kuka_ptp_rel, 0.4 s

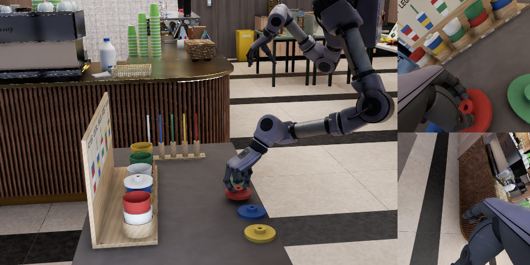R joints 15 32 132 -164 115 -171, 420 -300 335, -13 -29 -95, 99 -8 -11, 96, tips 15 -12 123, 26 105 124, 5 106 125, -16 106 122, -40 102 103. L joints -33 17 107 -19 -50 62, 274 411 43, 0 0 -100, -77 -64 0, 24, tips 15 -27 124, 22 -67 125, 5 -67 126, -12 -42 57, -28 -39 52. Torso joints 594. Base. Camera -201 1726 670, 40 -86 -30, -91 -42 -2

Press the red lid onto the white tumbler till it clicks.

R: PTP_REL {A1 -0.10, A2 0.30, A3 0.06, A4 0.26, A5 -0.05, A6 0.20}
L: PTP_REL {A1 9.67, A2 6.97, A3 -0.31, A4 10.00, A5 -8.23, A6 -3.98}
L: GRIP(9.9)
